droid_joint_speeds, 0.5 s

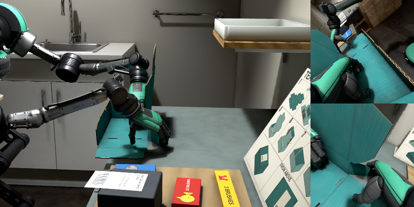R joints 46 37 -32 88 59 -63 18, 610 -172 822, -8 36 -93, 98 20 -1, 70, tips 15 4 124, 21 89 125, 4 90 125, -13 90 122, -28 91 108. L joints 61 17 -44 70 75 -82 -58, 562 26 817, 1 0 -100, 2 100 0, 58, tips 15 -11 124, 21 -83 125, 4 -84 125, -13 -84 121, -27 -83 111. Torso joints 206. Base. Camera 620 -1309 1245, 1 97 -26, 100 -1 1

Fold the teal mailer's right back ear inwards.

[-0.19, 0.23, 0.03, 0.45, -0.18, -0.08, 0.24, 0.27, 0.000, 0.000, 0.000, 0.000, 0.000, 0.000, 0.000, 0.000, 0.000, 0.000, 0.000, 0.000, 0.000, 0.000, 0.000, 0.00, 0.00, 0.00, 0.00, 0.00, 0.00, 0.00, 0.36, 0.000, 0.000, 0.000, 0.000, 0.000, 0.000, 0.000, 0.000, 0.000, 0.000, 0.000, 0.000, 0.000, 0.000, 0.000, 0.000, 0.000, 0.000, 0.000]
